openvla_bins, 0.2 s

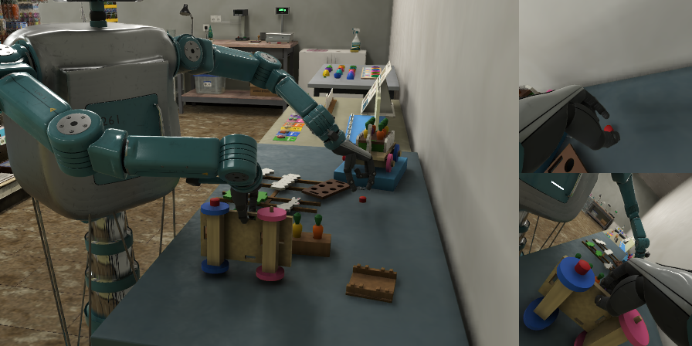R -27 90 1071, 1 86 51, 21 -50 84, 5, tips 18 40 122, 24 61 125, 6 59 124. L 288 37 1455, 9 100 1, -95 9 -29, 18, tips 15 -24 124, 16 -70 125, 6 -44 74. Base. Camera 1403, 0 -95 -32

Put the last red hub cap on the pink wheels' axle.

128 128 128 128 128 128 0 128 128 128 128 128 128 128 128 128 133 128 136 129 119 125 47 128 128 128 128 128 128 128 128 128 128 128 128
